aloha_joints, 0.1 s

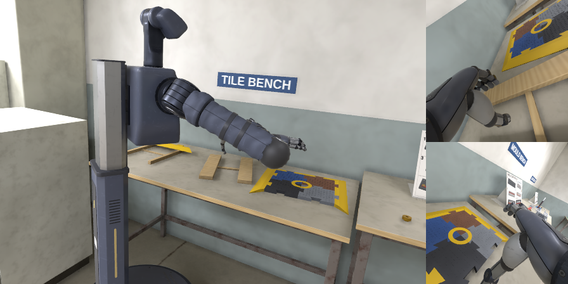R joints 55 47 -73 122 1 -89 103, 573 -201 184, 49 3 -87, 77 -48 42, 96, tips 15 -36 106, 22 130 107, 4 130 108, -12 131 104, -31 125 83. L joints 59 58 -82 107 30 -33 48, 577 196 99, 26 -10 -96, -86 43 -28, 68, tips 15 -6 124, 21 -88 125, 4 -88 125, -13 -88 122, -28 -90 109. Torso joints 689. Base. Camera -328 -1078 530, 51 83 -24, 86 -51 6
[1.024, 1.009, -1.425, 1.869, 0.518, -0.579, 0.832, 0.70, 0.015, -0.006, 0.124, 0.021, -0.088, 0.125, 0.004, -0.088, 0.125, -0.013, -0.088, 0.122, -0.028, -0.090, 0.109, 0.956, 0.828, -1.280, 2.122, 0.024, -1.550, 1.793, 1.00, 0.015, -0.036, 0.106, 0.022, 0.130, 0.107, 0.004, 0.130, 0.108, -0.012, 0.131, 0.104, -0.031, 0.125, 0.083, 0.689, 0.000, 0.000, 0.000]

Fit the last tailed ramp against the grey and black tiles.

[1.000, 1.142, -1.415, 1.916, 0.466, -0.562, 0.941, 0.71, 0.015, -0.006, 0.124, 0.021, -0.088, 0.125, 0.004, -0.088, 0.125, -0.013, -0.088, 0.122, -0.027, -0.090, 0.108, 0.959, 0.827, -1.278, 2.124, 0.028, -1.554, 1.790, 1.00, 0.015, -0.036, 0.106, 0.021, 0.130, 0.107, 0.004, 0.130, 0.108, -0.012, 0.131, 0.104, -0.031, 0.125, 0.083, 0.687, 0.000, 0.000, 0.000]
